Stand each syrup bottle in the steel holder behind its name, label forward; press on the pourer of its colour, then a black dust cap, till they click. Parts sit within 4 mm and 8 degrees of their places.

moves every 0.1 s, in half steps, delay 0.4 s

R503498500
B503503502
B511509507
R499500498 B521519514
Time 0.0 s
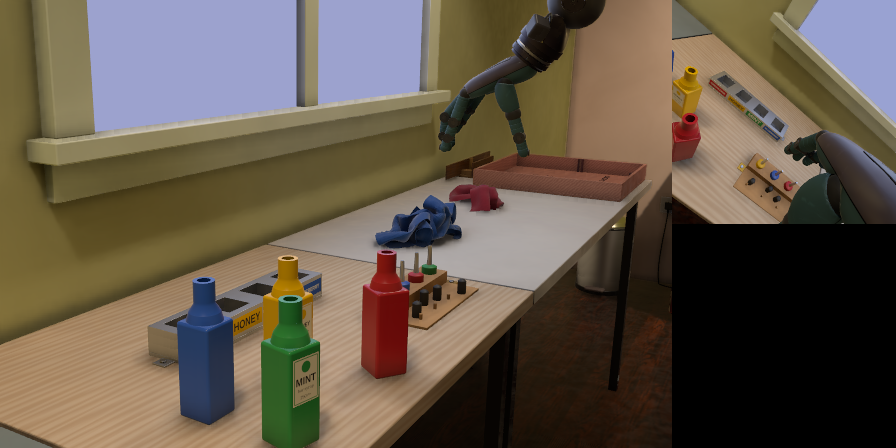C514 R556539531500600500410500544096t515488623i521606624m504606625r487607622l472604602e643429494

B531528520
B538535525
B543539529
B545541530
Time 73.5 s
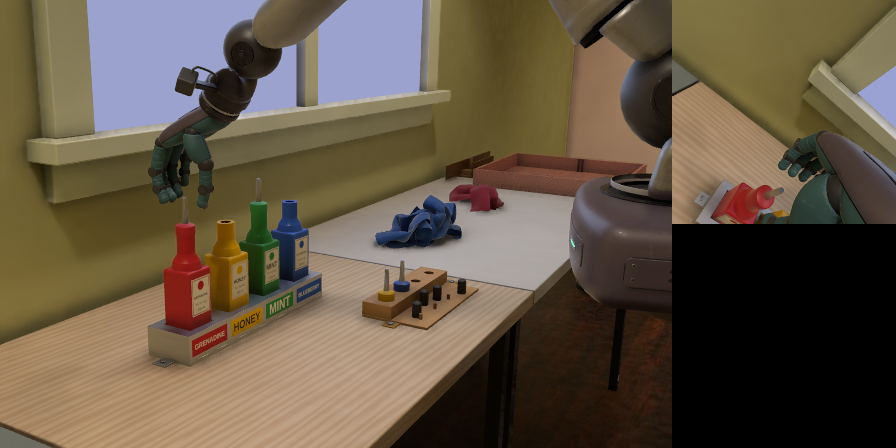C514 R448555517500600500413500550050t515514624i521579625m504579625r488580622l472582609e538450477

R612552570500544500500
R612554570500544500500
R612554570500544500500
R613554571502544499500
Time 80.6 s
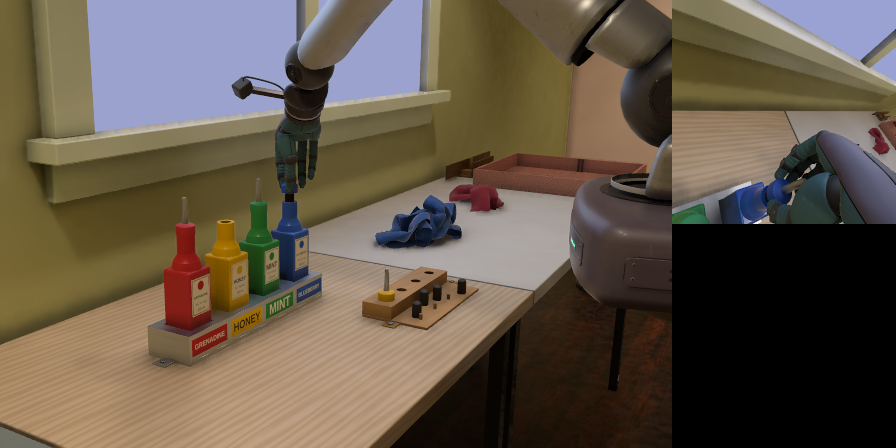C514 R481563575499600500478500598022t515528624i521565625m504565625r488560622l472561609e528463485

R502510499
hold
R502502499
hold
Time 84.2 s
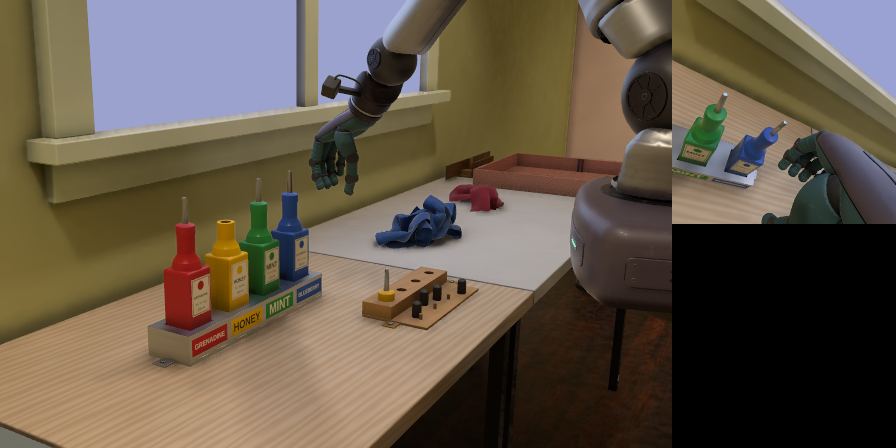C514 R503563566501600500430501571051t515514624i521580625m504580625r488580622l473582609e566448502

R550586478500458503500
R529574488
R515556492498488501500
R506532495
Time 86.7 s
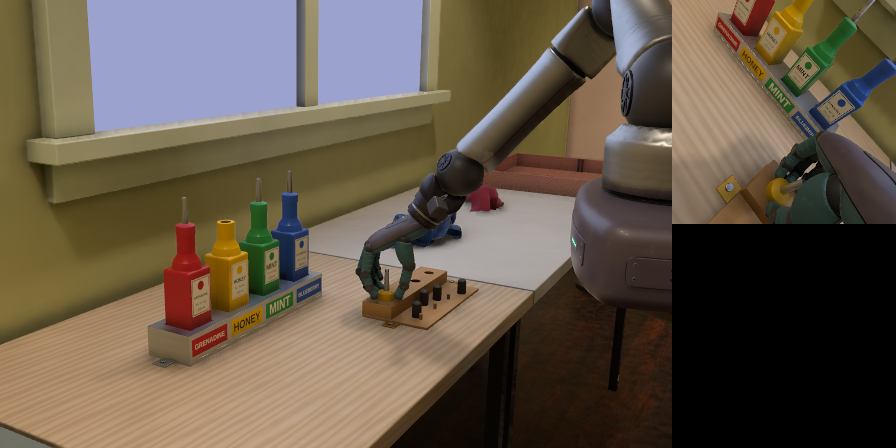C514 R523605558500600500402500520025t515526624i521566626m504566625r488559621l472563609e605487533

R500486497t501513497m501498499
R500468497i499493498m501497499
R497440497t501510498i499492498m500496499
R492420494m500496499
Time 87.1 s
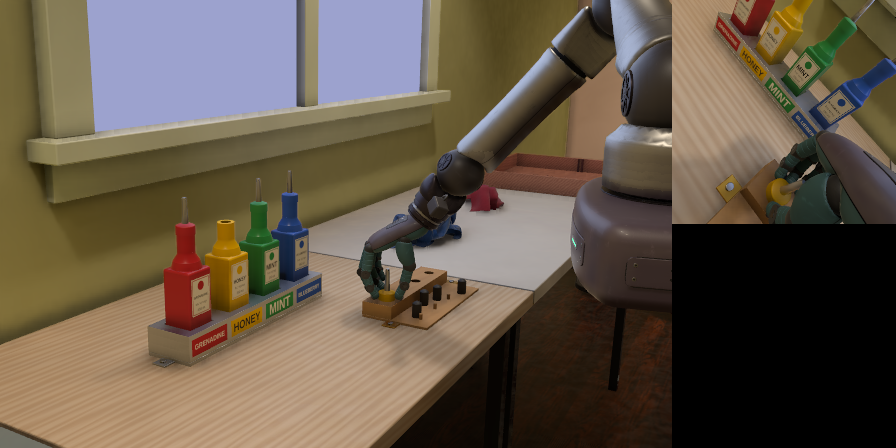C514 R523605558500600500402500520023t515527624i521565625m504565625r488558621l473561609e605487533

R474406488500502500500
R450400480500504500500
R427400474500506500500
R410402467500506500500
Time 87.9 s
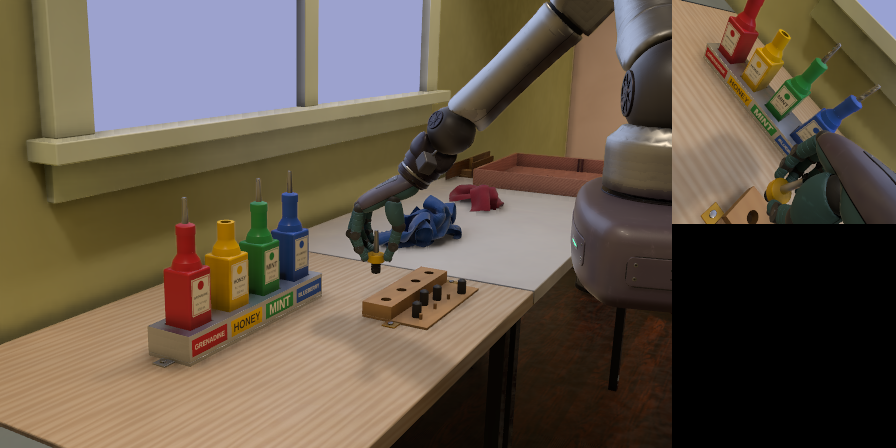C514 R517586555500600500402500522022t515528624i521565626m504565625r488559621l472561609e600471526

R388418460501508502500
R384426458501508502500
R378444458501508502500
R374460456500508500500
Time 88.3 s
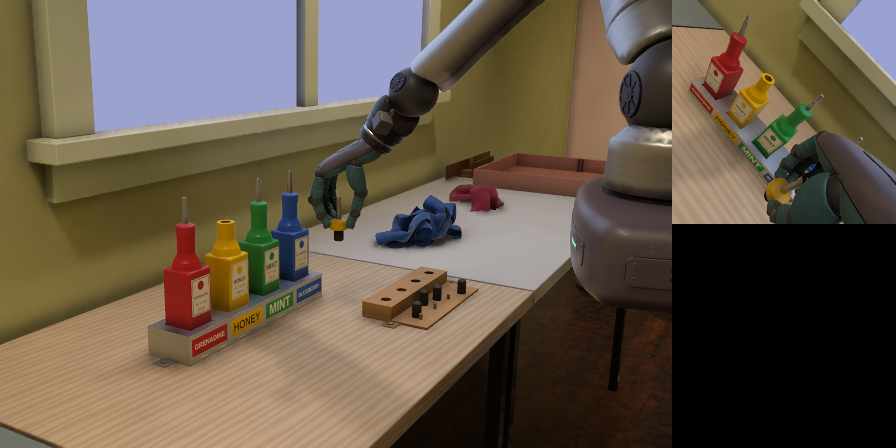C514 R501571550501600500403500526022t515528624i521565626m504565625r488559621l472561609e585458518

R377480456500508500500
R385494460501508502500
R411510469
R442520479
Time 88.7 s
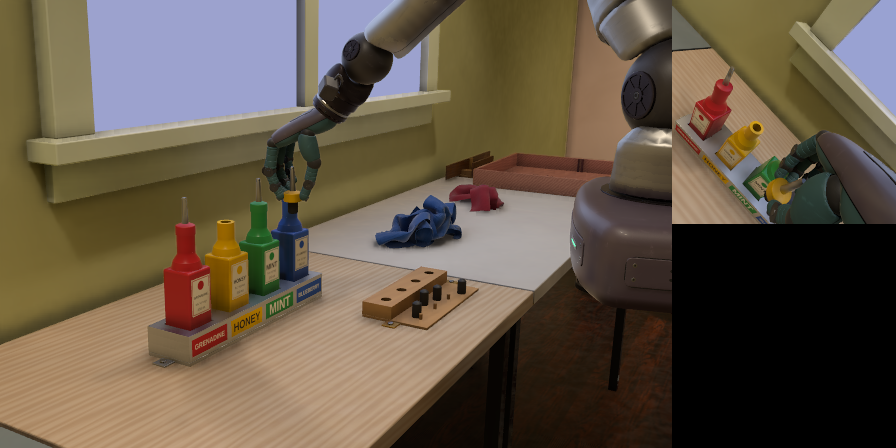C514 R479558543500600500405500531022t515528624i521565626m504565625r488559621l472561609e565450505

R471520488
hold
hold
hold
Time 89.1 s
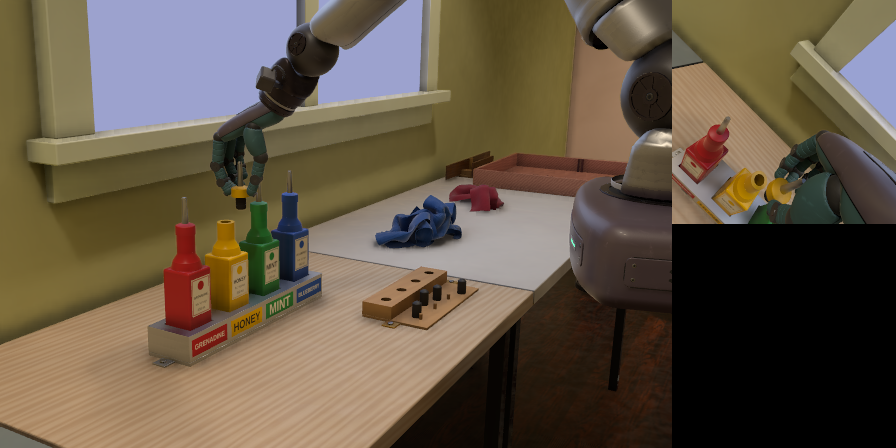C514 R462558537500600500406500534022t515528624i521565626m504565625r488559621l472561609e551453499

hold
R500500500
R500504500
R502508499
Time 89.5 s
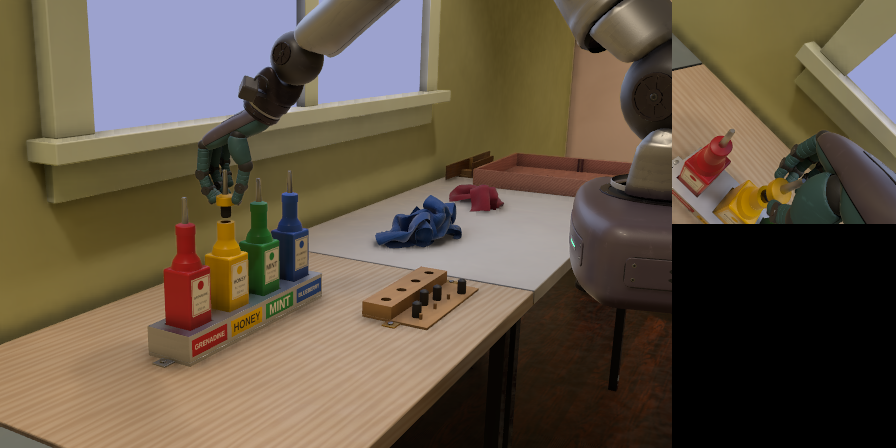C514 R459560536500600500406500534022t515528624i521565626m504565625r488559621l472561609e549454498

R502510499
R502510499
R502512499
R502512499
R503512497
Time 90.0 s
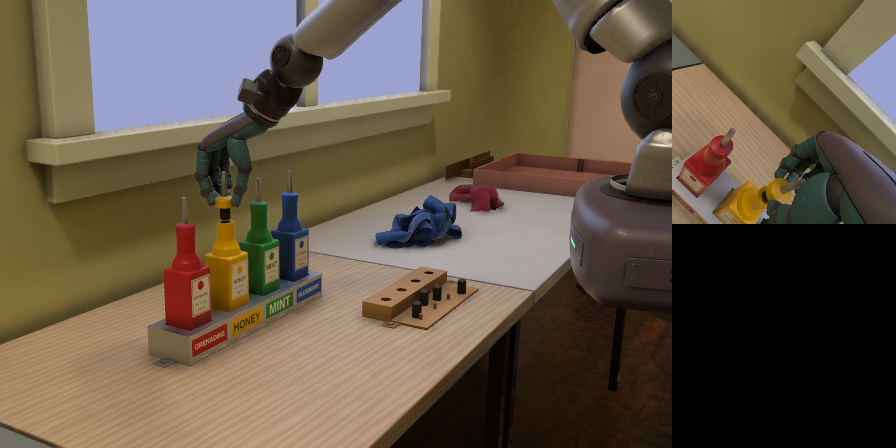C514 R459561536500600501406500534022t515528624i521565626m504565625r488559621l472561609e549455499

R503512497
R502512499
R502512499
R502512499
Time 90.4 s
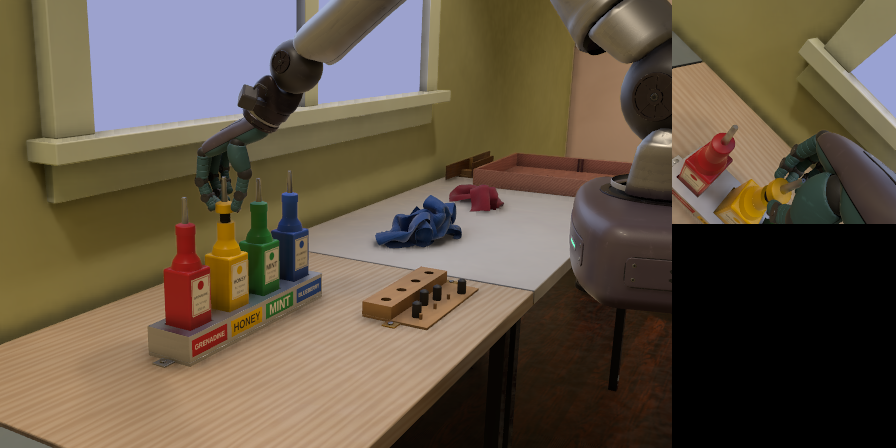C514 R459563536500600501406500534022t515528624i521565626m504565625r488559621l472561609e548455499

R503510500
hold
hold
R502500499
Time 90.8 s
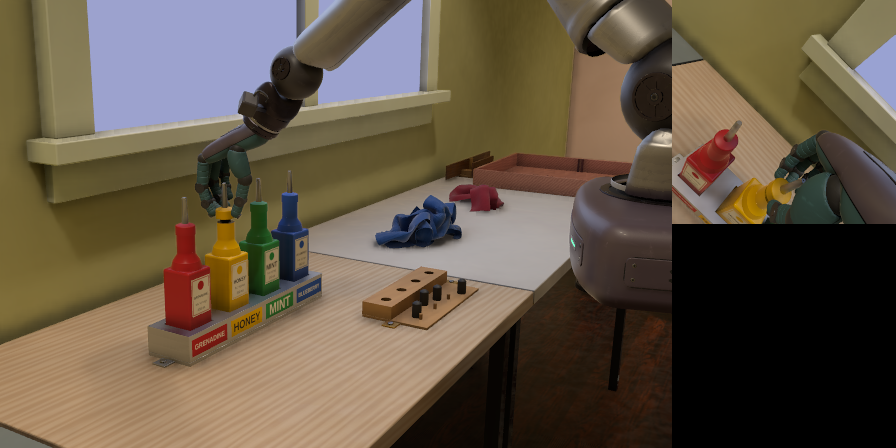C514 R459565536500600501406500534022t515528624i521565626m504565625r488559621l472561609e547456500

hold
hold
R502508499t501515496i500491498m500496499
R502516499t502525491i500486495m500493497
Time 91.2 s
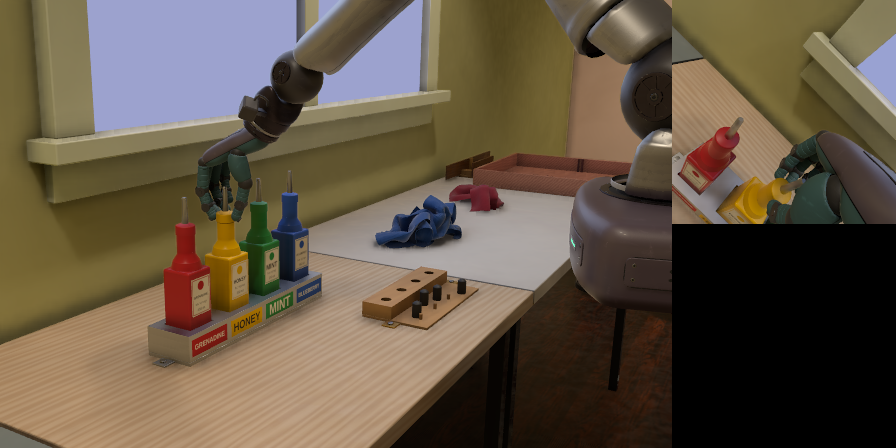C514 R459566536500600501406500534022t515528624i521565625m504565625r488559621l472561609e547457501

R502524499t503534486i499481493m500490496
R502530499
R503528497499500498500t504534486r500499500l500499500
Ri499481493m501491497
hold
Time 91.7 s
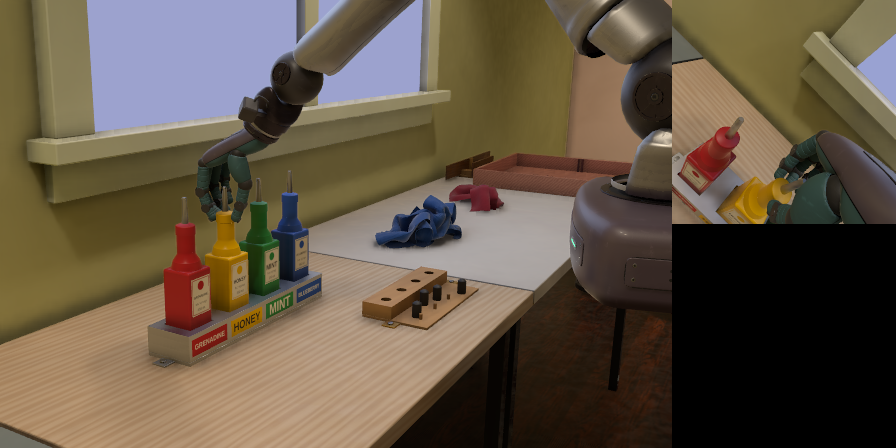C514 R459567536500600501406499535020t515529624i522564625m504564625r488559621l472561609e546458501

hold
R503512497t502518495i499490498m501495499
R503498497t499500500i499500500m500499500
R503496497t500498500i500502500m500502500r500503500l500503500
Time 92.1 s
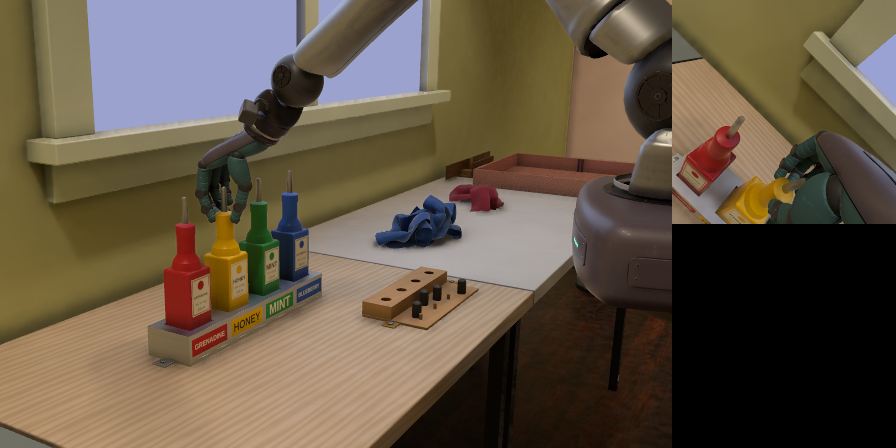C514 R459567536499600501406499535019t514530624i521564625m503564624r488558621l472561609e546458501

Rt500496500i500504500m499504500r500505500l500505500
Rt501492500i500509500m500509500r500513500l499513500
R503494500t501492500m500509500r500513500l500513500
R503478500t501495500i500505500m501505500
R503460500t500499500i500501500l501504500
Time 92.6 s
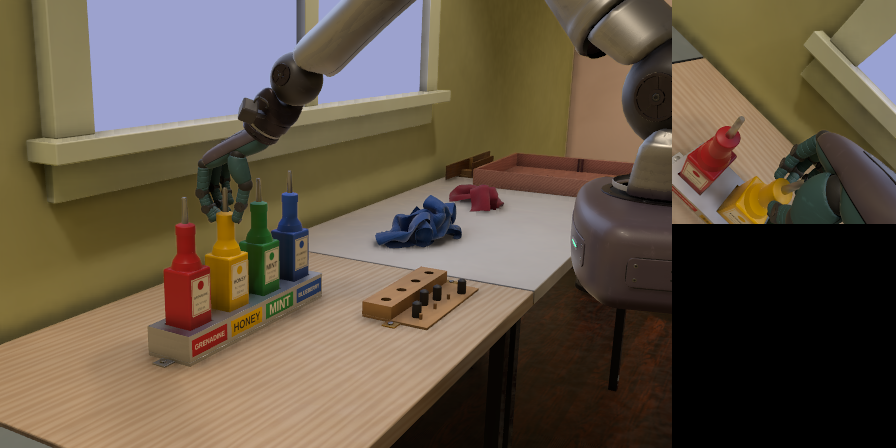C514 R459567536500600500406500535023t514527624i521565625m503565625r488559621l472561609e546458501

R502432499t500501500
R504414499500502500500
R524408503500512500500
R549420508500526500500
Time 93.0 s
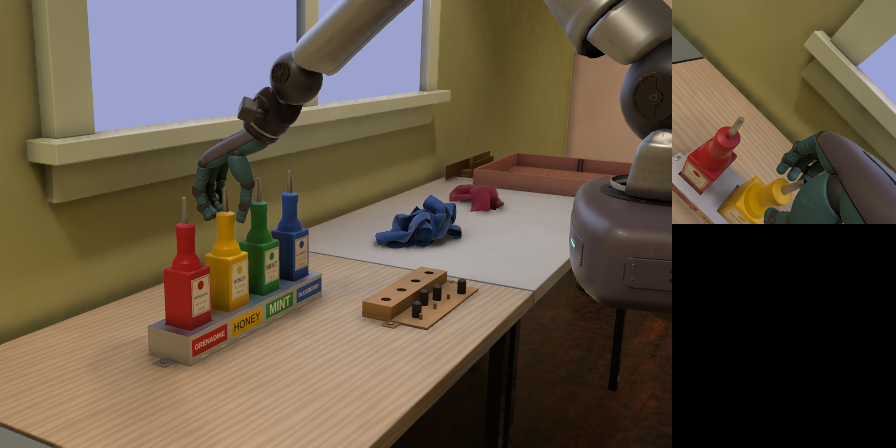C514 R459566536500600500406500535039t515519624i521573625m503574625r488573621l472575609e547457500

R581460514500542500500
R606504521500556500500
R617540525500564500500
R620560525500568500500
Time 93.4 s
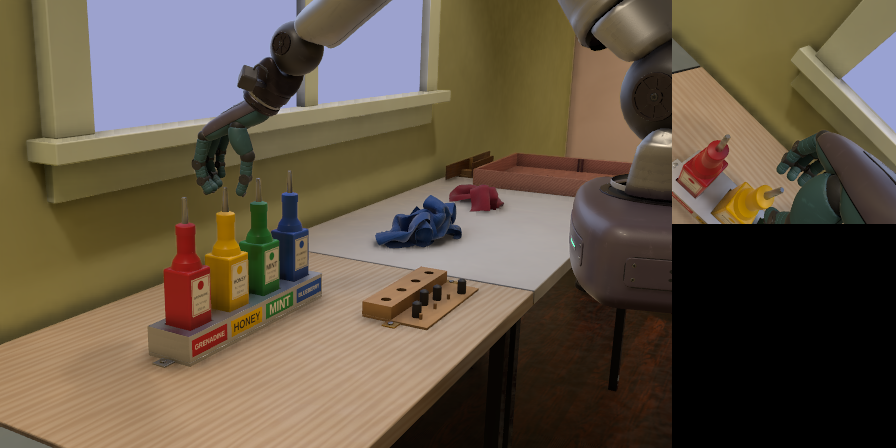C514 R460555536500600500407500536038t515520624i521573625m504574625r488574621l472576609e551451496

R617570525500570500500
R617576525500570500500
R615580525502570499500
R613582526502568499500
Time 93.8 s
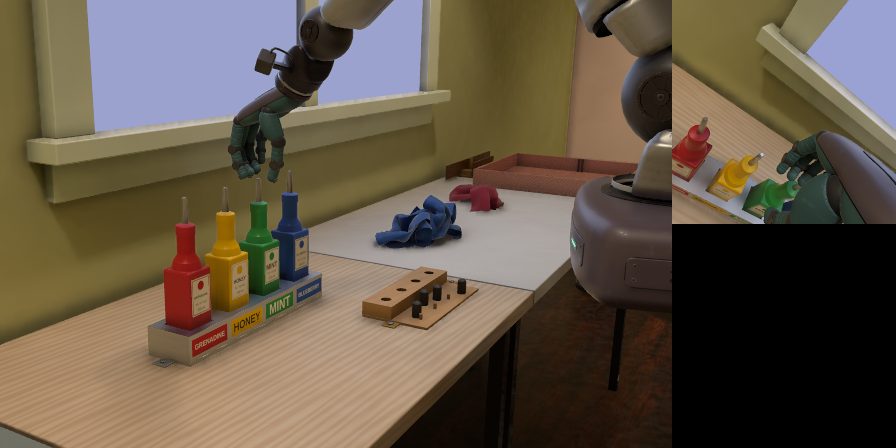C514 R474552539500600500420500560038t515520624i521573625m504574625r488574621l472576609e552443484

R612584525503568500500
R612586525503568500500
R610586523502570499500
R609586524502570499500
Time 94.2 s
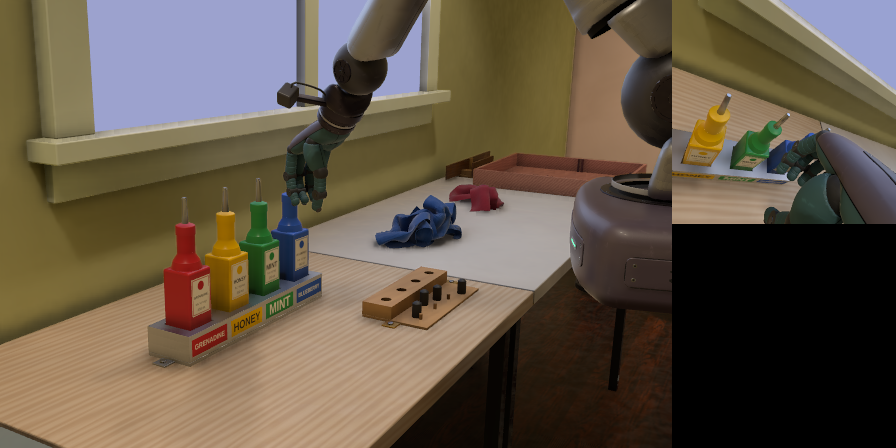C514 R493564543500600499449501586038t515520624i521573625m504574625r488574621l472576609e542446474

R610586523502570499500
R608584523502568499500
R601582521502562499500
R587578517500552500500
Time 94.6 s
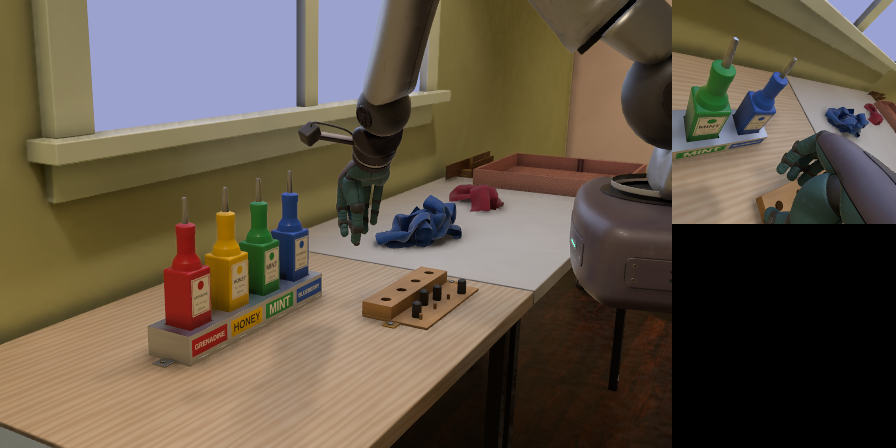C514 R510578547499600500485500599038t515520624i521573625m504574625r488574621l472576609e528456468

R563566511500538500500
R539552508500524500500
R520532504
hold
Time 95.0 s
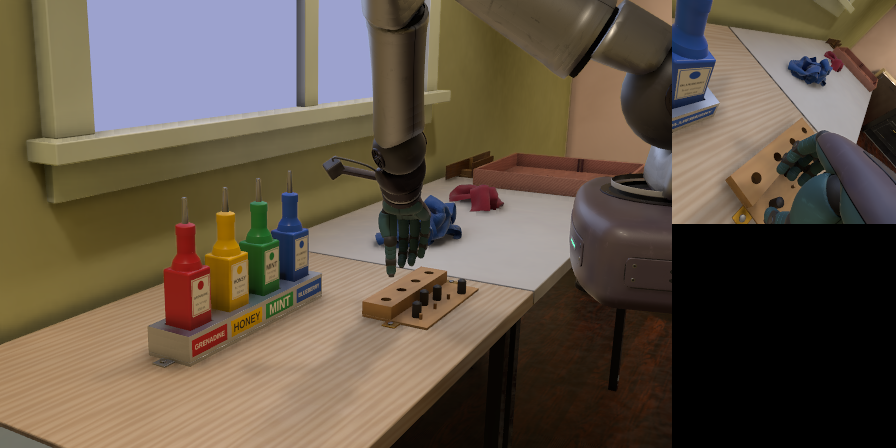C514 R527592551500600500523500597038t515520624i521573625m504574625r488574621l472576609e516473468

R504506499
hold
hold
hold
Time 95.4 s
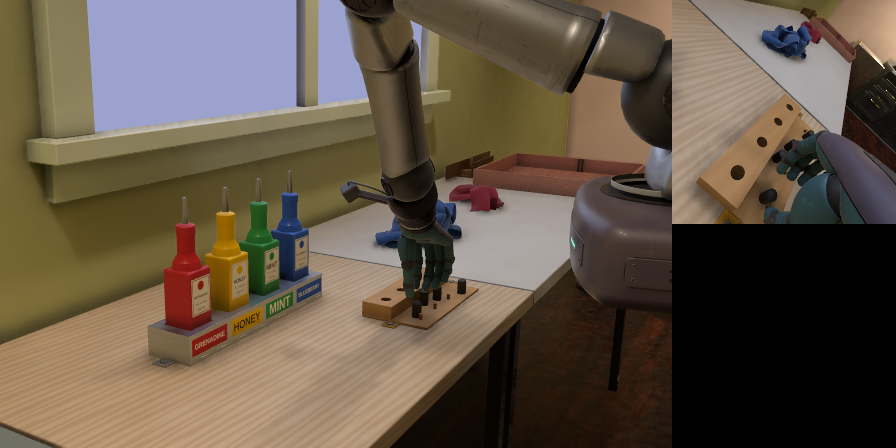C514 R535602553500600500539500592038t515520624i521573625m504574625r488574621l472576609e512483471

R502512499t500505500i500495500m500496501r500495500l500495500
R502524499
R500534500i500495500m500496500r500495500l500495500
R501534502t500504500i500495500m500494500r500495500l500495500
R503524500t500504500i500495500r500495500l500495500
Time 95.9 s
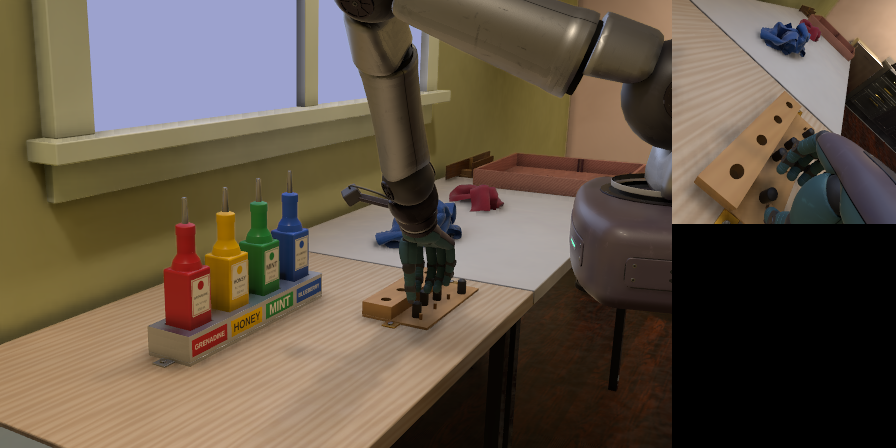C514 R536603553500600500540500592038t515520624i521573625m504574625r488574621l472576609e511484471

Ri500495500m500495500r500495500l500495500
Rt500504500i500494500m500494500r500495500l500495500
Rt500504500i500494500m500495500r500495500l500495500
Rt500504500i500494500m500495500r500495500l500494500
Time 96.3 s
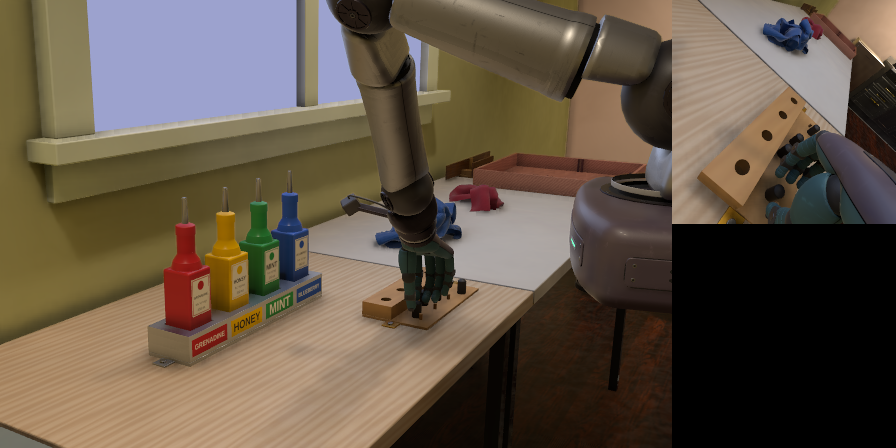C514 R535608553500600500540500592026t515526624i521566626m504567625r488567621l472569609e510489472

R502496499t500504500i500494500m500494500r500495500l500494500
R502482499t500504500i500494500m500494500r500495500l500494500
R500464500t500499500i500499500m500494500r500495500l501494500
R498440501t500502499i500497499m500499499r500493500l501494500
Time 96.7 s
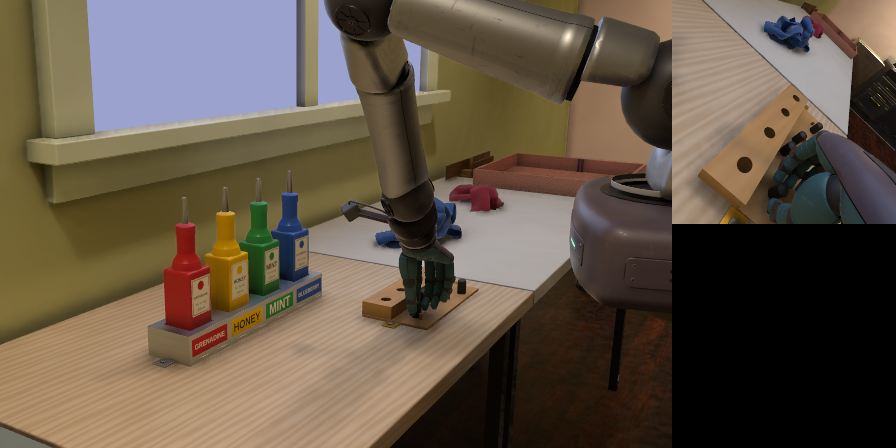C514 R536609553500600500540500592016t515530624i521560626m504562626r488561622l472563609e510489473

R494422505500498500500t501508498i499495498m500499499
R478410511500492500500t501514496i499493497m500499498
R456404520500484500500t501511497i499494498
R434406528500476500500t501510497m501497498r500499500l500499500
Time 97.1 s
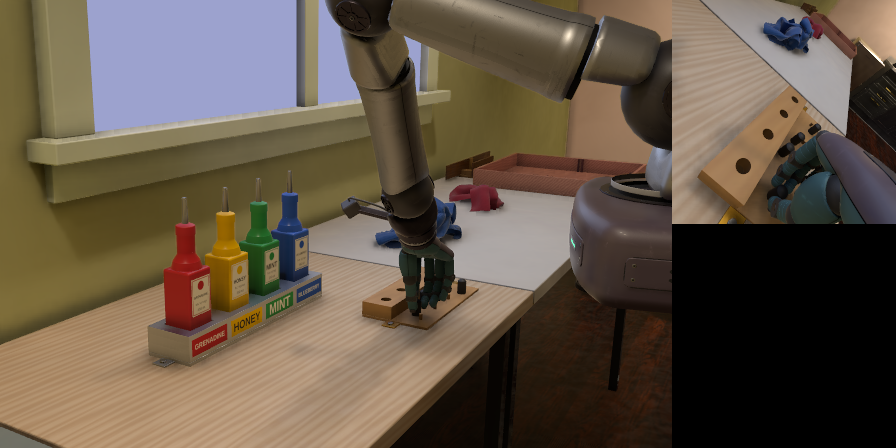C514 R535607552500600500540500592010t515531625i521556626m504556626r488555622l472556609e510487472

R418406534500472500500i500493498m501496499
R409408539500470500500
R405410540500468500500
R404410542500468500500e523464499
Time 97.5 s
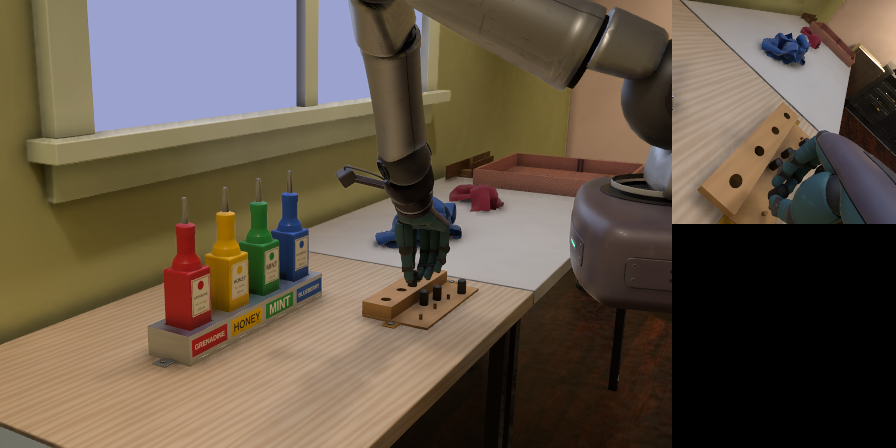C514 R532593554500600500536500593008t515534624i521555626m503557625r488550622l473552609e513478468

R404410542500466500500m500495498e522468504
R404410542500466500500t502510497e523470511
R405410540501466502500e526470520
R405410540501468502500t502511497i499493497e525474526
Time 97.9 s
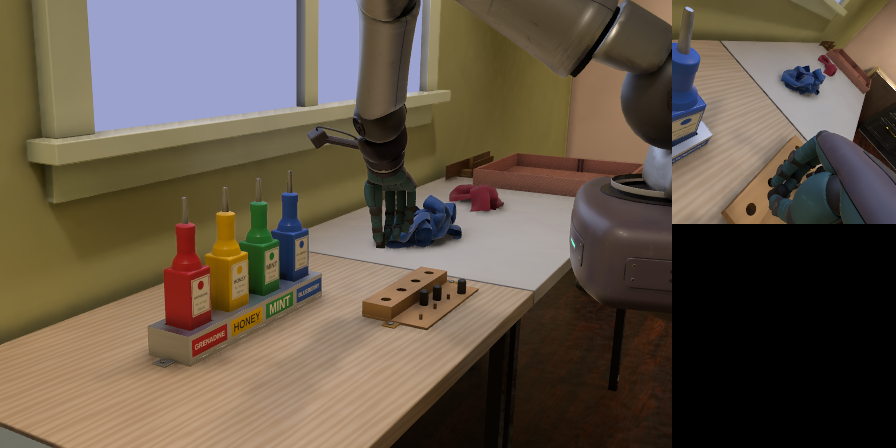C514 R516577561500600500518500598007t515534624i522555626m504557626r488549622l473551609e518468465

R405412540501468502500i499492497
R411418538500470500500
R418430534500472500500t501512497
R437456526500478500500
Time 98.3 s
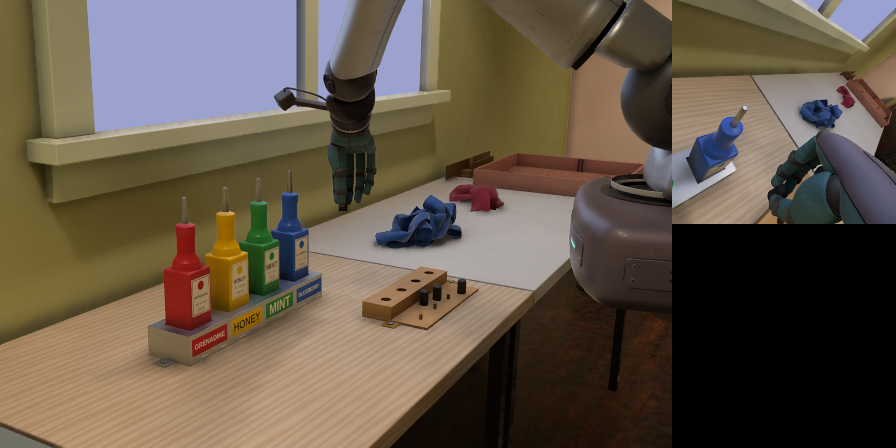C514 R500563567500600500500500600007t515534624i522555626m504556626r488549622l473551609e522463468

R458482518
R477498510500492503500t502512496
hold
Rm501495497
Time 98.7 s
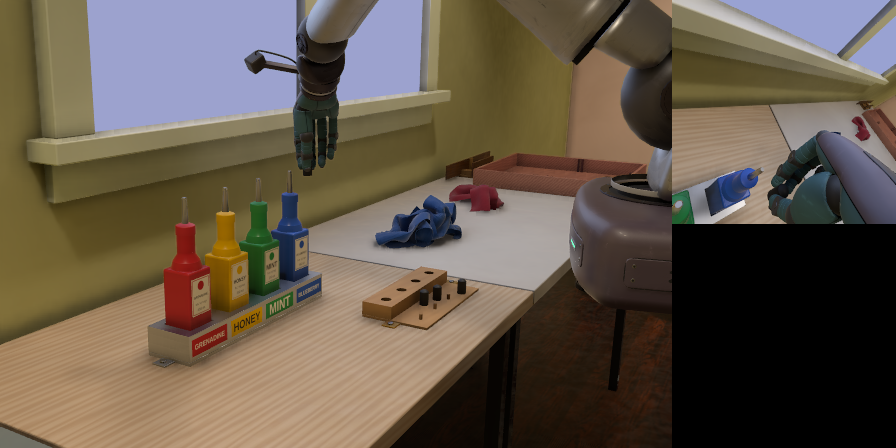C514 R485550573501600500483500599007t515534624i521555626m504556626r488549622l473551609e525461473

hold
hold
hold
R501504502
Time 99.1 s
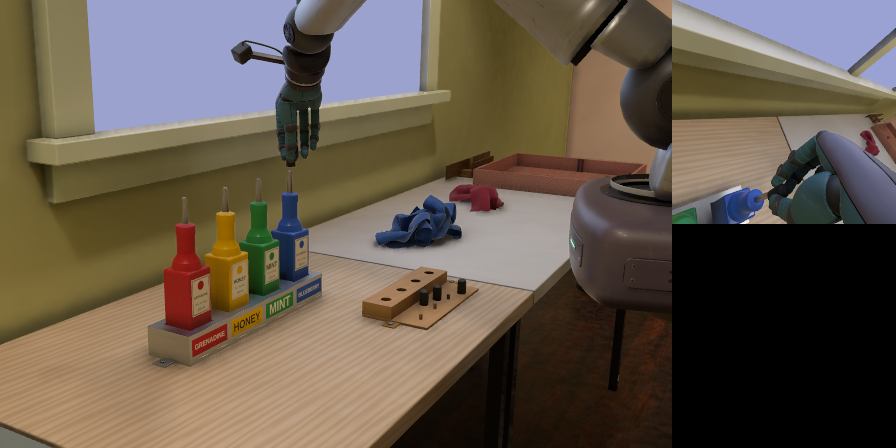C514 R481549575500600500479500598007t515534624i521555626m504556626r488549622l473551609e525462475

R501508502
R500510503
R501512502
R500512500
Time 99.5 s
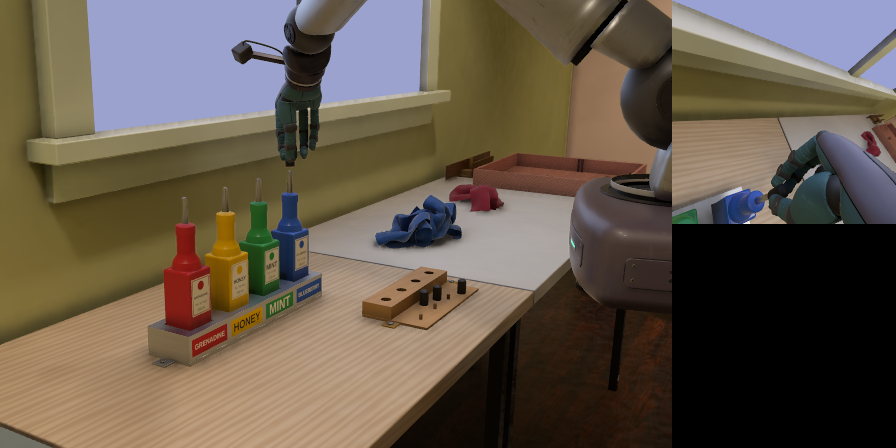C514 R481549575499600500478500598007t515534624i521555626m504557625r488549622l473551609e525462475

R502512499
R502512499
R503512497
R503514497
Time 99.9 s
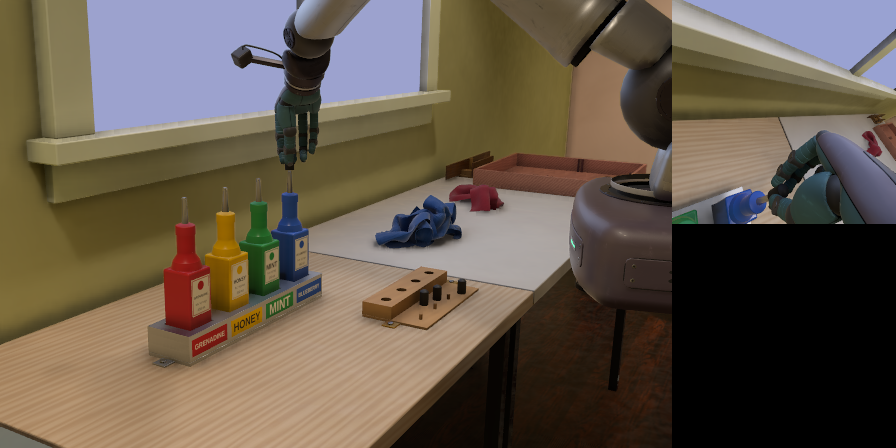C514 R481551576499600500478500598007t515534624i521555626m504557625r488549622l473551609e525463476

R503514497
R503514497
R503512497
hold
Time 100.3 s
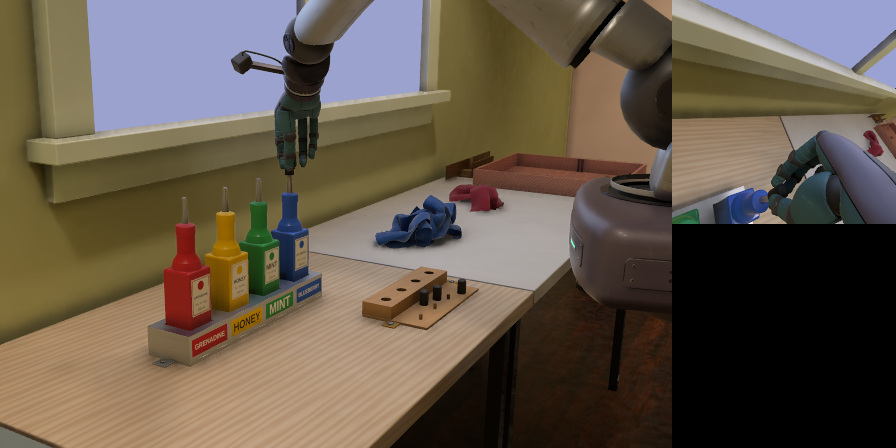C514 R481554576499600500478500598007t515534624i522555626m504557625r488549622l473551609e524464476

hold
hold
R502510499t502515495i499490496
R502518499t503520493i499487495m500493497
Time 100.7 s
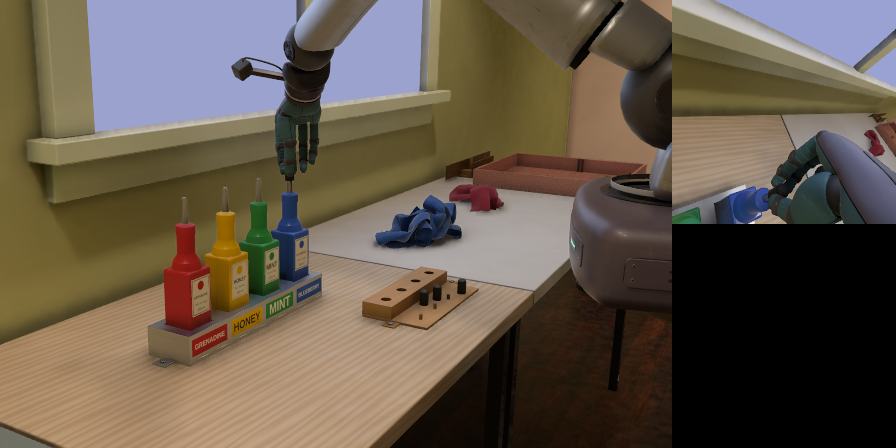C514 R481556575499600500478500598007t515534624i522555626m504557625r488549622l473551609e523465477

R502526499
R503532497499500498500
R503532497t503520493
R504530499t502520492
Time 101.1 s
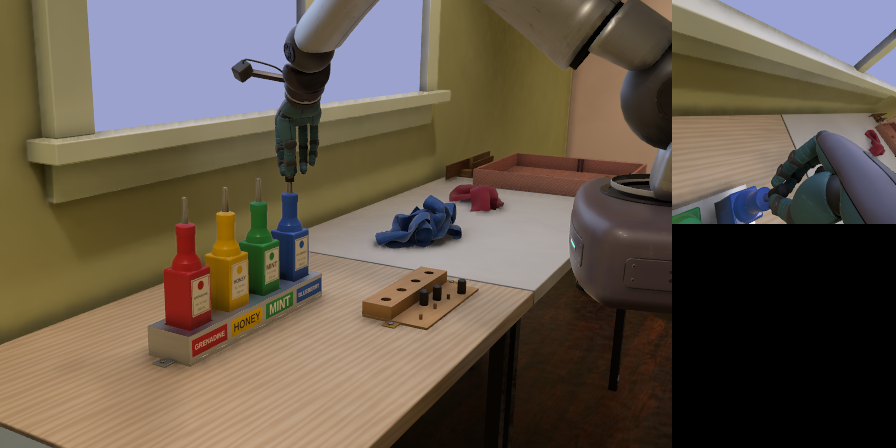C514 R481556575499600500478499598006t515534624i522554626m504556625r488549622l473551609e523465477

hold
hold
hold
R504512499t501510497i499495498m500497499
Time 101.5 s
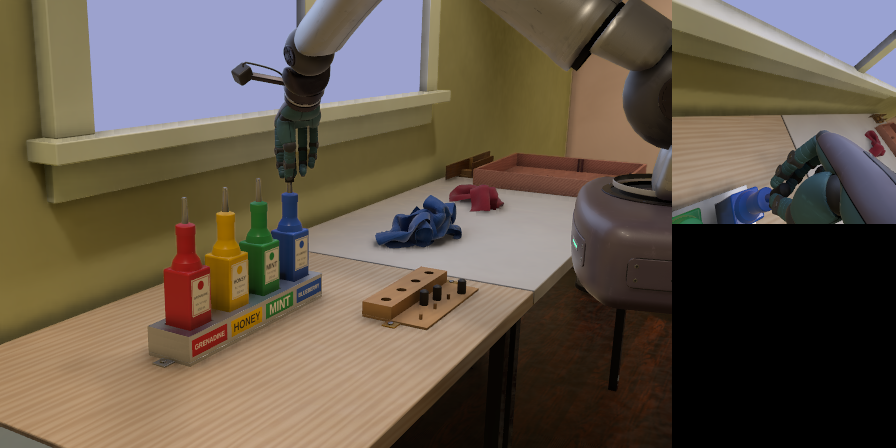C514 R481557575499600501478499598005t515535624i523553625m504556624r488549622l473551609e523466477

R504498499t500500501i500500501m500499500
R504496499t500498500i500502500m500502500r500502500l500502500
R503494497t500496500i500504500m500504500r500505500l500505500
R503480497t500490500i501514500m500510500r500519501l500514500
R507462499t500483500i499518499m500518500r500520500l500520500
R521446500500494500500t500490500i499516499m500514500
